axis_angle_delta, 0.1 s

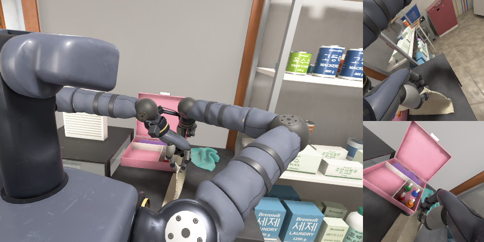R 583 -191 176, 5 0 -100, 100 0 5, 1, tips 17 38 124, 24 53 126, 7 54 125, -11 43 56, -22 41 51. L 399 -192 176, 1 -3 -100, -26 97 -3, 1, tips 15 -40 123, 23 -56 125, 6 -56 125, -10 -43 56, -22 -42 51. Base. Camera -184 -211 545, 94 3 -33, 7 -99 9

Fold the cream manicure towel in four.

right position: 0.0 -1.7 -1.5; gripper: 0.0; thumb: 0.1 2.4 -1.0; index: -0.4 -1.4 -0.6; middle: -0.1 -1.1 -0.5; ring: 0.0 0.0 0.0; little: 0.0 0.0 0.0
left position: -0.1 -1.7 -1.4; rotation: -0.57 -0.78 0.24 0.2; gripper: 0.0; thumb: 0.3 -1.8 -0.7; index: -0.2 1.1 -0.4; middle: -0.1 0.9 -0.4; ring: 0.0 0.1 0.0; little: 0.0 0.1 0.1
base: 0.0 0.0 0.0
